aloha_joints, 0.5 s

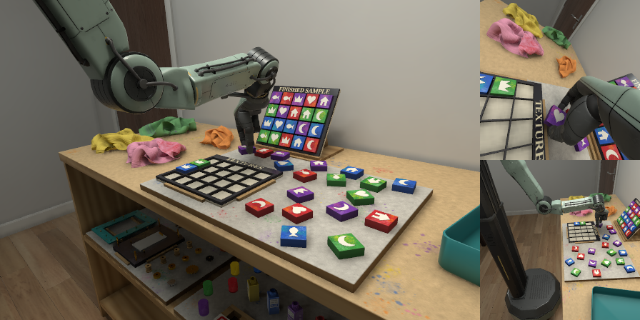R joints 3 20 78 31 -78 -61, 650 75 78, 0 -3 -100, 56 83 -2, 24, tips 20 26 149, 20 86 150, 8 52 81, -13 49 72. Torso joints 798. Base. Camera -26 -542 348, 68 65 -33, 68 -73 -5
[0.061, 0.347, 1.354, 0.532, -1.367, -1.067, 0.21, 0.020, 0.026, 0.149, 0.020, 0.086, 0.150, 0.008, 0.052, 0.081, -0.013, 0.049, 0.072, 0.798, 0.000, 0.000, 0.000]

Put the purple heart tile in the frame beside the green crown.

[-0.117, 0.084, 1.728, 0.123, -1.245, -0.317, 0.08, 0.020, 0.032, 0.148, 0.020, 0.082, 0.149, 0.008, 0.053, 0.080, -0.013, 0.049, 0.072, 0.798, 0.000, 0.000, 0.000]
